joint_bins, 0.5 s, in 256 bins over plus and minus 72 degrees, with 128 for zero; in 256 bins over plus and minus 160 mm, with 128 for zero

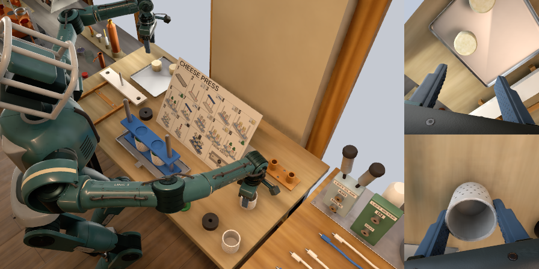R joints 97 21 -122 46 115 -75 60, 623 -242 50, -1 0 -100, -65 -76 1, 57. L joints 110 80 -104 83 93 -97 -22, 419 535 154, -1 0 -100, -42 -91 1, 64. Torso joints 312. Base. Camera 305 -825 1213, 16 60 -78, 97 -25 0

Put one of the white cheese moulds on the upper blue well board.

141 132 131 152 126 124 144 108 128 128 128 128 128 128 128 149 128 128 128 128
